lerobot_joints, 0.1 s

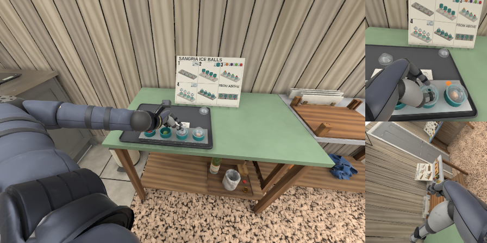R joints 54 73 11 137 60 -95 148, 421 -356 496, 89 45 7, 45 -85 -29, 96, tips 15 -12 123, 21 106 124, 4 106 125, -13 107 122, -28 104 102. L joints -38 94 21 132 26 -45 131, 498 316 89, 45 -51 -73, -75 -66 0, 8, tips 16 -29 125, 16 -59 127, 7 -44 66, -10 -42 59, -22 -40 53. Torso joints 595. Base. Head 34 41. Camera 120 48 515, 63 42 -65, 56 -83 0
{"right_j1.pos": 54.5, "right_j2.pos": 72.7, "right_j3.pos": 11.5, "right_j4.pos": 137.3, "right_j5.pos": 59.7, "right_j6.pos": -94.8, "right_j7.pos": 148.1, "right_grip.pos": 100, "right_thumb_x.pos": 15.0, "right_thumb_y.pos": -12.1, "right_thumb_z.pos": 123.0, "right_index_x.pos": 21.1, "right_index_y.pos": 105.7, "right_index_z.pos": 124.2, "right_middle_x.pos": 4.0, "right_middle_y.pos": 106.4, "right_middle_z.pos": 125.3, "right_ring_x.pos": -12.5, "right_ring_y.pos": 106.7, "right_ring_z.pos": 121.6, "right_little_x.pos": -28.1, "right_little_y.pos": 104.4, "right_little_z.pos": 102.2, "left_j1.pos": -38.1, "left_j2.pos": 93.5, "left_j3.pos": 20.5, "left_j4.pos": 132.4, "left_j5.pos": 26.3, "left_j6.pos": -45.0, "left_j7.pos": 130.7, "left_grip.pos": 8, "left_thumb_x.pos": 16.0, "left_thumb_y.pos": -28.6, "left_thumb_z.pos": 125.0, "left_index_x.pos": 15.5, "left_index_y.pos": -58.7, "left_index_z.pos": 126.5, "left_middle_x.pos": 6.6, "left_middle_y.pos": -44.2, "left_middle_z.pos": 66.4, "left_ring_x.pos": -9.7, "left_ring_y.pos": -42.0, "left_ring_z.pos": 59.0, "left_little_x.pos": -21.6, "left_little_y.pos": -40.5, "left_little_z.pos": 53.4, "t1.pos": 594.9, "forward.pos": 0.0, "left.pos": 0.0, "turn_left.pos": 0.0, "pan.pos": 34.1, "tilt.pos": 40.7}

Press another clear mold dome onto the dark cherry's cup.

{"right_j1.pos": 54.6, "right_j2.pos": 72.8, "right_j3.pos": 11.4, "right_j4.pos": 137.3, "right_j5.pos": 59.8, "right_j6.pos": -94.8, "right_j7.pos": 148.2, "right_grip.pos": 100, "right_thumb_x.pos": 14.9, "right_thumb_y.pos": -12.0, "right_thumb_z.pos": 123.1, "right_index_x.pos": 21.1, "right_index_y.pos": 105.6, "right_index_z.pos": 124.3, "right_middle_x.pos": 3.9, "right_middle_y.pos": 106.3, "right_middle_z.pos": 125.3, "right_ring_x.pos": -12.6, "right_ring_y.pos": 106.7, "right_ring_z.pos": 121.6, "right_little_x.pos": -28.2, "right_little_y.pos": 104.3, "right_little_z.pos": 102.2, "left_j1.pos": -38.1, "left_j2.pos": 93.6, "left_j3.pos": 20.5, "left_j4.pos": 132.3, "left_j5.pos": 26.2, "left_j6.pos": -44.9, "left_j7.pos": 130.8, "left_grip.pos": 12, "left_thumb_x.pos": 16.0, "left_thumb_y.pos": -25.6, "left_thumb_z.pos": 125.0, "left_index_x.pos": 14.5, "left_index_y.pos": -61.7, "left_index_z.pos": 126.6, "left_middle_x.pos": 6.5, "left_middle_y.pos": -44.2, "left_middle_z.pos": 65.8, "left_ring_x.pos": -9.7, "left_ring_y.pos": -42.0, "left_ring_z.pos": 57.6, "left_little_x.pos": -21.4, "left_little_y.pos": -40.5, "left_little_z.pos": 52.0, "t1.pos": 594.8, "forward.pos": 0.0, "left.pos": 0.0, "turn_left.pos": 0.0, "pan.pos": 34.1, "tilt.pos": 40.7}
